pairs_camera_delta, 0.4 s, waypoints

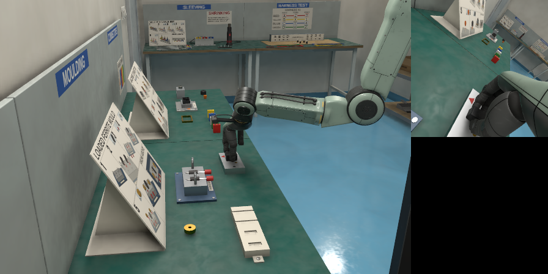R 92 63 1401, 1 94 35, -13 -35 93, 16, tips 20 39 148, 30 74 150, 8 74 150, -13 48 76. Base. Camera 597, -1 -94 -35

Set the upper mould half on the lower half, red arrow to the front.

position x=-1 y=-24 z=-10 grip=-14 thumb thumb_x=+3 thumb_y=+28 thumb_z=-11 index index_x=-2 index_y=-16 index_z=-6 middle middle_x=-1 middle_y=-16 middle_z=-7 ring ring_x=+0 ring_y=+1 ring_z=-4 | base forward=+0 left=+0 turn_left=+0.0
